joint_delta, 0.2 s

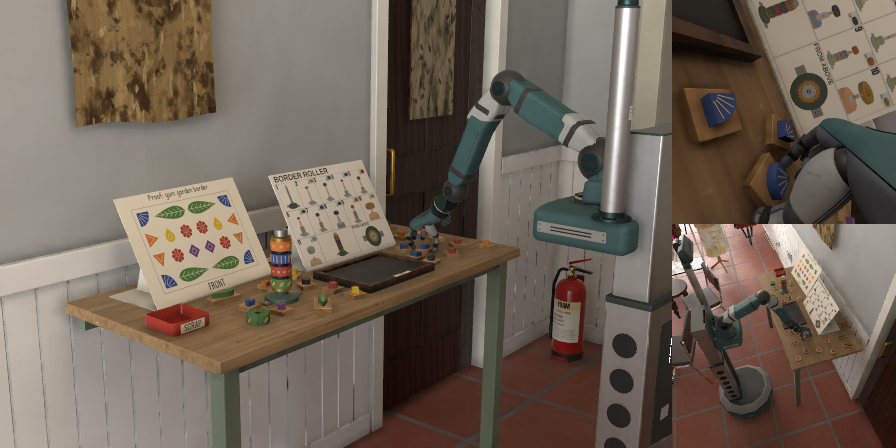R joints 4 54 102 -17 -30, 655 -48 15, 11 -31 -95, 94 33 0, 35, tips 15 13 124, 15 81 125, 6 44 74. Torso joints 736. Base. Camera -905 1968 674, 68 -70 -23, -72 -69 0

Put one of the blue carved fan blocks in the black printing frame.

R497500507491502499t500499500i501500500m500500500 B500500500
